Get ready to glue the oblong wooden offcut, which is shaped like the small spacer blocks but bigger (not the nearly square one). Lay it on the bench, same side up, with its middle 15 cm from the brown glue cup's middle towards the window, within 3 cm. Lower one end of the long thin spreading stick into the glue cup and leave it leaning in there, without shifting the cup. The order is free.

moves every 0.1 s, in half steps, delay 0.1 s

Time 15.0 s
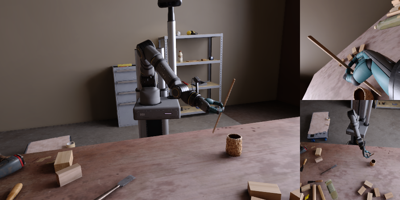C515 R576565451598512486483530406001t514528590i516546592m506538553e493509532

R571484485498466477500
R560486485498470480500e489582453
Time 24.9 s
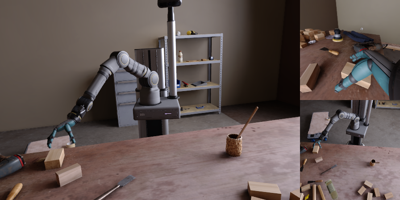C515 R399598459517573434403500475080t513490603i518590604m503590605e458516542

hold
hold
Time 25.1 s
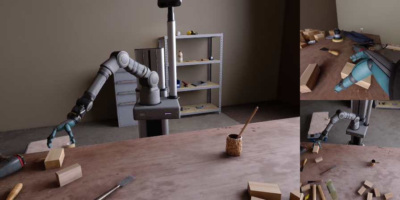C515 R399598459517573434403500475080t513490603i518590604m503590605e458516542

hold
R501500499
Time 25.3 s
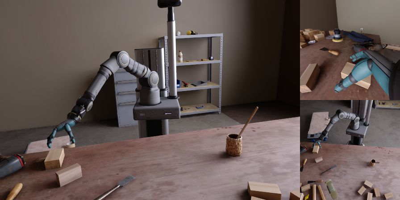C515 R399598459517573434403500475080t513490603i518590604m503590605e458516542

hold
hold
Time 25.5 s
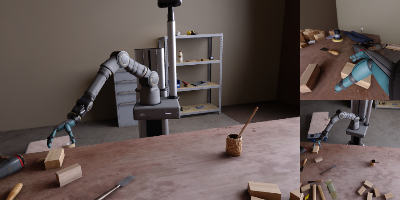C515 R399598459517573434403500475080t513490603i518590604m503590605e458516542

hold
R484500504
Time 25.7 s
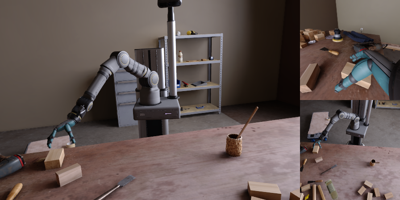C515 R399598458517573434403500475080t513490603i518590604m503590605e458516542

R466504507500502500500
R444512514
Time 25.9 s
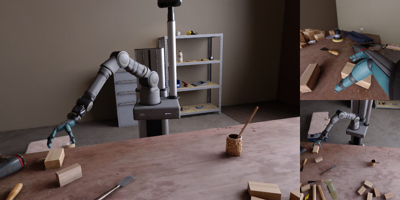C515 R398598459517573434403500475080t513490603i518590604m503590605e456517543

R437524515e456540517
R447544514500502500500e465548503
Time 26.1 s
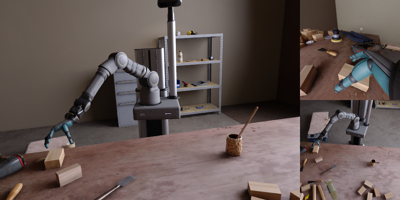C515 R394599459517573434403500476080t513490603i518590604m503590605e454518544

R466560510e479552487
R484564504e491548478
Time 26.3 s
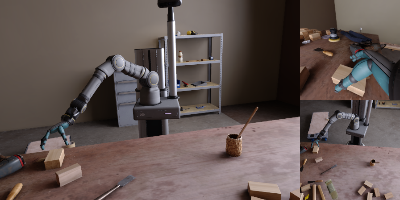C515 R388603461517573434403500476080t513490603i518590604m503590605e449525544

R494558503e496540479
R500542500e499530482
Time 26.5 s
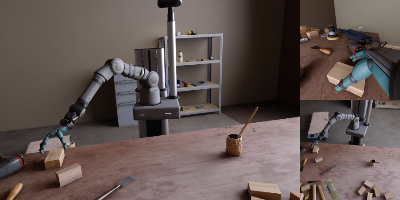C515 R387609462516573434403500476080t513490603i518590604m503590605e449529543

R500530500e502520490
Re502512493
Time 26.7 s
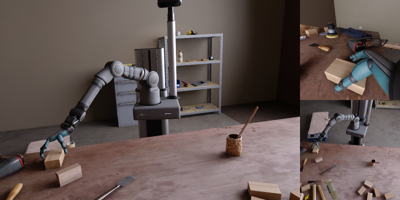C515 R387612462516573434403500476080t513490603i518590604m503590605e449531541

R500508500
hold
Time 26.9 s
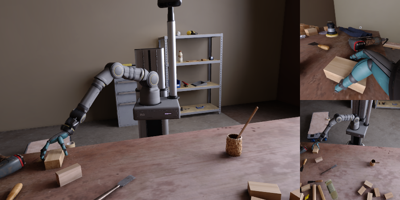C515 R387614462516573434403500476080t513490603i518590604m503590605e449531541

hold
hold
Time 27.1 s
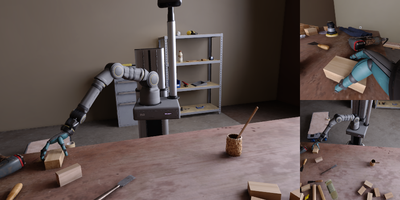C515 R387614462516573434403500476080t513490603i518590604m503590605e449531541

Rt500502501i500497501m500497500
Rt500508501i500492501m500491500
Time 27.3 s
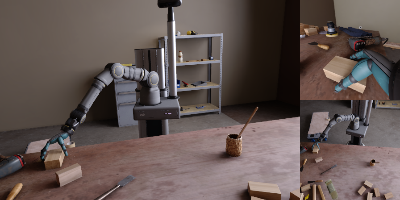C515 R387614462516573434403500476080t513490603i518590604m503590605e449531541

Rt500512501i500489501m500488500
Rt500512501i500487500m500488500
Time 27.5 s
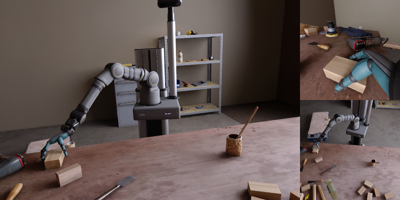C515 R387614462516573434403500476078t513493604i518584605m503584605e449531541

Rt500500501i500489500m500488500
Rt500498500i500499500m501500500
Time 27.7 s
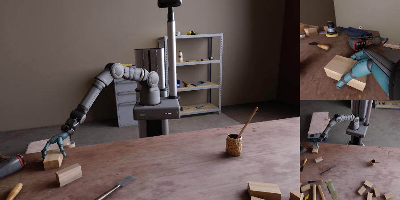C515 R387614462516573434403500476063t513501606i518577605m503577605e449531541

Rt500505501i499498501m500501500
Rt501518501i499491500m500495499
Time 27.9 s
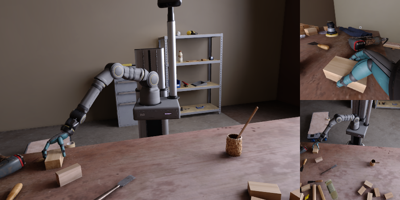C515 R387614462516573434403500476063t512497605i518574605m503574605e449531541

R501496499t501522500i499487500
R500482500t501517499
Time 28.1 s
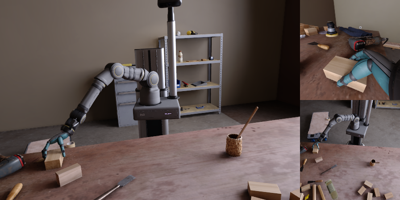C515 R387614462516573434403500476059t513502606i517574606m504575605e449531541

R501462499i500487499m500494500
R508436500m500493500
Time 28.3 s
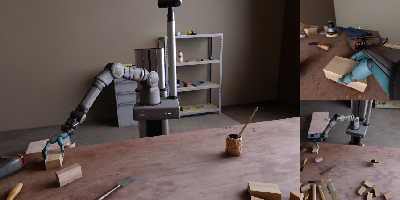C515 R387613461516573434403500476055t513505606i517573606m503574605e449530542

R523422501t501515499i500487499
R547430503t501517499m500493499
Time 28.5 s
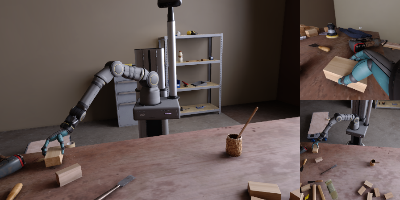C515 R387607461516573434403500476055t513504606i517572606m503573605e450525543

R565450502
R554474502
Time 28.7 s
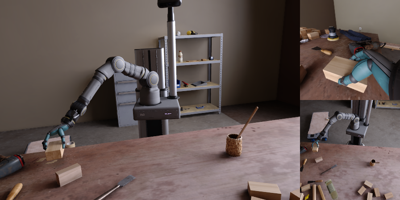C515 R391601462516573434403500477055t513504606i517572606m503572605e455519543

R528488501
R507496502
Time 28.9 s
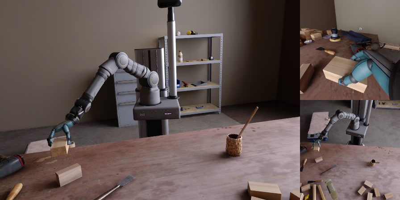C515 R396599462516573434403500476055t513504606i517572606m503572605e457517542

hold
hold
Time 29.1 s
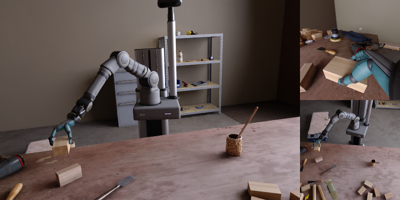C515 R397599462516573434403500477055t513504606i517572606m503572605e458516542

R534500501500496500500
R568500505500494500500
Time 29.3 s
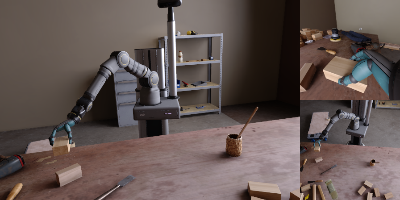C515 R397599462516573434403500476055t513504605i517572606m503572605e458516542

R607498509500490500500
R627496513500490500500
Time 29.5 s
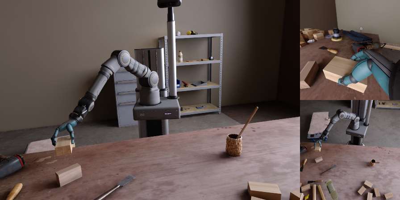C515 R401599462517573434403500475055t513504605i517572606m503572605e461514541

R637498515500488500500
R640500515500488500500
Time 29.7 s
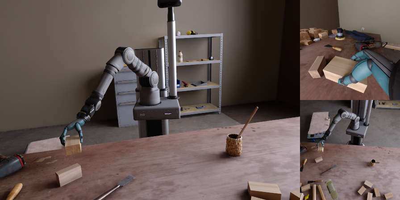C515 R415599463520573435404500471055t513504605i517571606m503572605e470508540

R640500515500486500500e578464501
R641500513500486500500
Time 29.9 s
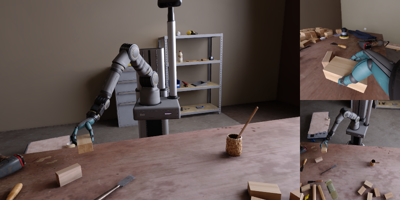C515 R424599464521573435405500469055t513504605i517572606m503572605e474507540

R641498513501486499500
R641500513501488499500
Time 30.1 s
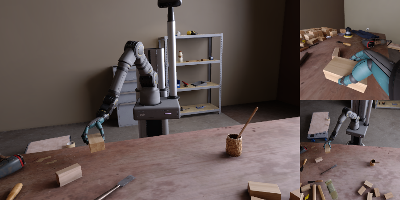C515 R436599465524573436406500465055t513504605i517572606m503572605e480504540

R641498513501486499500
R641500513500486500500
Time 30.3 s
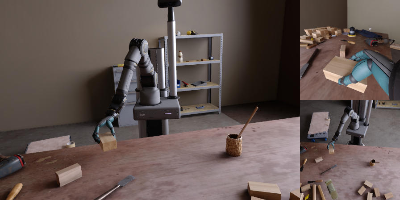C515 R448599466526573437408500462055t513504605i517571606m503572605e486501541

R640498515500486500500
R638500516500486500500
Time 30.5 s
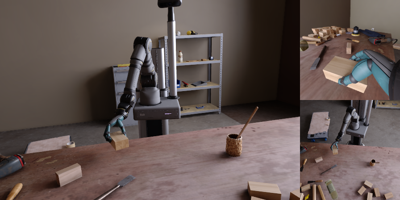C515 R461599468529573438409500458055t513504605i517571606m503572605e492499543

R638500519500486500500
R638500519500486500500
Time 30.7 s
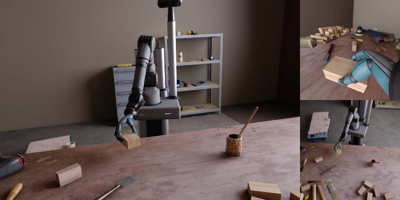C515 R476599469532573440412500453055t513504605i517571606m503572605e499497546

R638498522500486500500
R638498522501486499500
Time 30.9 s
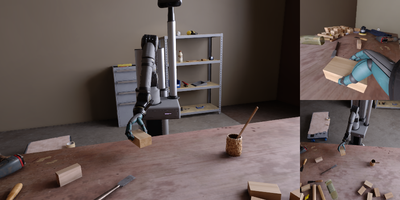C515 R485599471533573440413499451055t513504605i517571606m503572605e501497547

R638500525501486499500
R638500525501484499500e553498524
